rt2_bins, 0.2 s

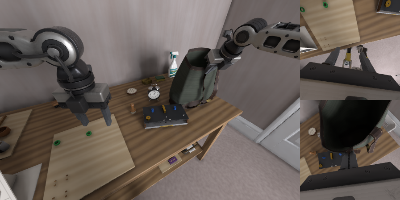R 623 -279 1112, 58 8 -81, 14 -99 0, 2. L 344 163 1066, 0 0 -100, 0 -100 0, 61. Base. Head 0 38. Camera 127 0 1318, 79 0 -61, 0 -100 0

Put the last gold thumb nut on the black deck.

0 128 128 128 128 128 128 255 128 128 128 128 128 128 113 128 128 128 128 128
